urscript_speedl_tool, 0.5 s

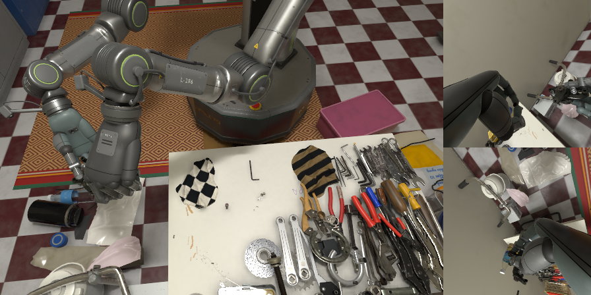R -333 581 281, 49 -1 -87, 3 100 1, 2, tips 17 44 148, 25 63 149, 4 63 148, -15 61 144, -33 62 130. L -205 525 230, 5 100 -6, 31 4 95, 0, tips 22 -43 128, 22 -66 130, 8 -54 74, -12 -52 66, -26 -50 60. Camera 830, -1 85 52, 100 1 0

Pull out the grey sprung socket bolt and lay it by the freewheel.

speedl(in_tool([0.000, 0.000, 0.000, 0.00, 0.00, 0.00]), a=5) # right
rq_move(255) # right
set_thumb([0.000, 0.000, 0.000]) # right
set_index([0.000, 0.000, 0.000]) # right
set_middle([0.000, 0.000, 0.000]) # right
set_ring([0.000, 0.000, 0.000]) # right
set_little([0.000, 0.000, 0.000]) # right
speedl(in_tool([-0.170, -0.005, 0.168, 0.00, -0.32, 0.02]), a=5) # left
rq_move(255) # left
set_thumb([0.001, -0.006, -0.003]) # left
set_index([0.001, 0.007, -0.002]) # left
set_middle([0.000, 0.000, 0.000]) # left
set_ring([0.000, 0.000, 0.000]) # left
set_little([0.000, 0.000, 0.000]) # left
